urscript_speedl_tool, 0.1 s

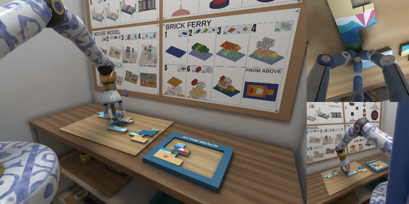R -179 312 750, 14 98 -13, 31 -16 -94, 9, tips 0 -13 146, 10 6 146, -10 6 146. Base. Camera 350, 0 28 96, 100 1 0

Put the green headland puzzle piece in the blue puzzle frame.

speedl(in_tool([0.005, 0.009, -0.058, 0.00, 0.00, 0.00]), a=5)
rq_move(255)
set_thumb([0.000, 0.000, 0.000])
set_index([0.000, 0.000, 0.000])
set_middle([0.000, 0.000, 0.000])
set_base([0.000, 0.000, 0.00])
